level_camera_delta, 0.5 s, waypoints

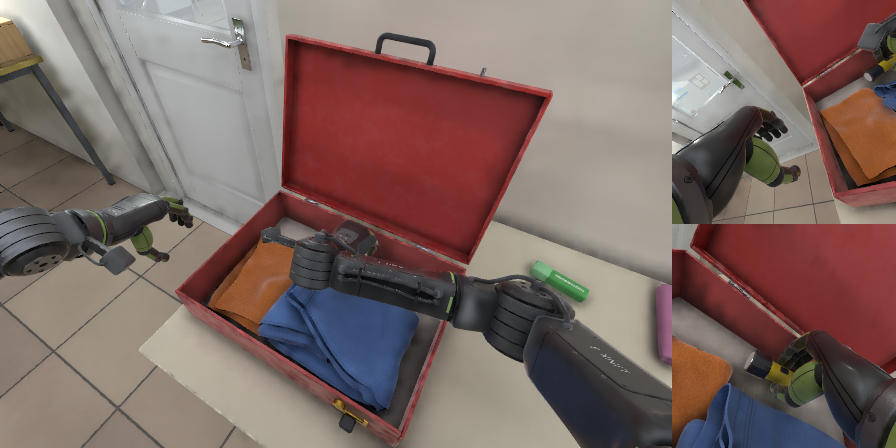R 27 557 413, 11 97 21, 47 -24 85, 30, tips 15 22 124, 21 66 125, 4 69 125, -12 70 121, -27 64 109. L -293 458 376, 9 97 24, -35 26 -90, 56, tips 15 -12 124, 21 -82 125, 4 -82 125, -12 -83 121, -28 -85 109. Base. Head 0 48. Camera 614, 0 74 67, 100 0 0

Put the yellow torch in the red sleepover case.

R502506501500501500486t500522494i500487497m500493498r499498499l500500500 L500500500500500500501t500500500i500500500m500500500r500500500l500500500 B500500500
